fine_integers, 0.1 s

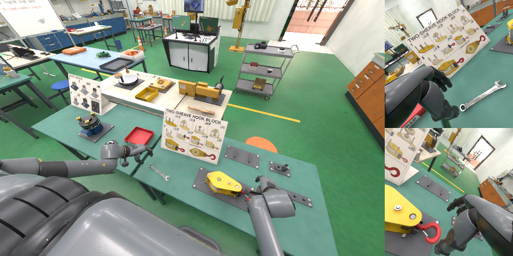R 432 -176 923, 1 1 -100, 99 -13 0, 55, tips 17 -2 123, 28 94 125, 6 44 75, -13 40 67. L 374 445 885, 4 -15 -99, -98 21 -7, 47, tips 17 -15 123, 26 -79 125, 6 -78 125, -13 -40 66. Base. Camera 123 32 1578, 63 27 -73, 40 -92 0
43163,-17571,92330,-23609,-20719,-114,5483,1703,-235,12338,2792,9432,12486,560,4365,7458,-1308,3997,6652,37434,44536,88453,19241,-23894,2210,4716,1689,-1482,12346,2643,-7853,12463,560,-7842,12468,-1308,-3996,6650,0,0,0

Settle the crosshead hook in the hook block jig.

done
